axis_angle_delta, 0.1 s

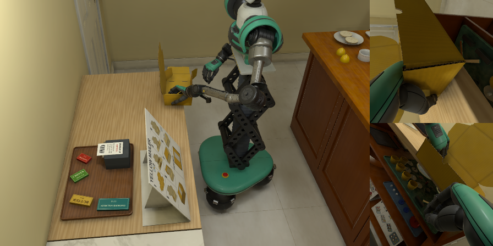R 189 -82 887, 23 16 -96, 81 52 28, 0, tips 15 45 124, 22 54 126, 3 50 125, -13 51 122, -27 53 109. L 421 125 904, 71 5 -70, -6 100 1, 5, tips 12 -39 123, 21 -58 124, 4 -60 124, -12 -61 122, -27 -61 110. Base. Camera 501 1681 2126, -7 -75 -66, -100 9 0

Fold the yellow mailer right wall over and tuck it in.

right position: 1.7 0.2 1.4; rotation: -0.19 -0.28 -0.94 9.4; thumb: 0.1 1.2 -0.4; index: -0.1 -0.7 -0.3; middle: 0.0 -0.3 -0.1; ring: 0.0 0.0 0.0; little: 0.0 0.1 0.0
left position: 0.2 0.4 -1.1; rotation: 0.13 -0.98 0.12 1.5; gripper: 0.0; thumb: 0.4 -1.4 -0.5; index: -0.1 0.3 -0.2; middle: 0.0 0.2 -0.1; ring: 0.0 0.2 -0.1; little: 0.0 0.1 0.0
base: 0.0 0.0 0.0
